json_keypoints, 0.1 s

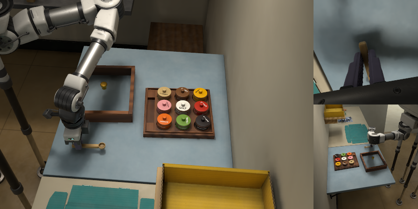R 458 -263 38, -1 0 -100, 12 99 0, 11. Base. Camera 624 -968 1026, 9 65 -75, 99 -11 2
{"arm": {"points": [459.1, -262.7, 158.4, 456.2, -278.2, 38.4, 460.0, -247.6, 38.3]}, "base": [0.0, 0.0, 0.000]}

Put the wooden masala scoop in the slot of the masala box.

{"arm": {"points": [485.7, -252.2, 195.5, 481.5, -262.5, 75.6, 479.7, -242.4, 75.6]}}
